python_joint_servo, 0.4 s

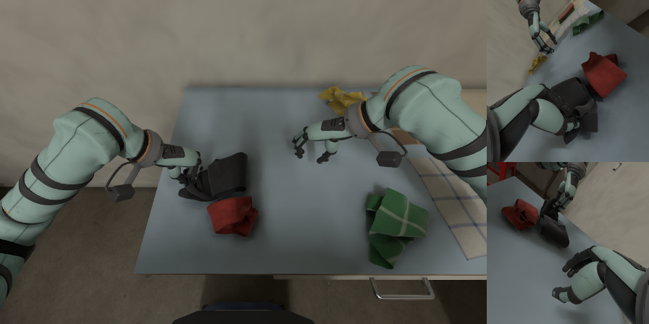R joints 57 59 -24 119 110 -93 22, 494 -151 210, 1 -1 -100, 42 91 0, 30, tips 12 18 105, 18 61 105, 3 61 105. L joints 51 46 -20 128 104 -109 37, 450 116 184, -2 4 -100, -44 90 4, 0, tips 13 -29 105, 18 -42 105, 4 -40 105. Torso joints 127. Base. Head 0 38. Camera 227 0 567, 58 0 -82, 0 -100 0
right.servo_j([0.991, 1.031, -0.411, 2.081, 1.914, -1.627, 0.382])
right.gripper.move(0.030)
right.move_thumb(0.012, 0.018, 0.105)
right.move_index(0.018, 0.061, 0.105)
right.move_middle(0.003, 0.061, 0.105)
left.servo_j([0.885, 0.806, -0.353, 2.235, 1.816, -1.904, 0.649])
left.gripper.move(0.000)
left.move_thumb(0.013, -0.029, 0.105)
left.move_index(0.018, -0.042, 0.105)
left.move_middle(0.004, -0.040, 0.105)
torso.move(0.127)
base.move(0.000, 0.000, 0.000)
head.move(-0.001, 0.663)

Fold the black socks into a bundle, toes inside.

right.servo_j([0.991, 1.032, -0.411, 2.082, 1.914, -1.627, 0.383])
right.move_middle(0.003, 0.060, 0.105)
left.servo_j([0.993, 0.793, -0.422, 2.186, 1.861, -1.942, 0.705])
left.move_thumb(0.017, -0.064, 0.087)
left.move_index(0.015, -0.019, 0.092)
left.move_middle(0.005, -0.030, 0.099)
head.move(0.001, 0.663)
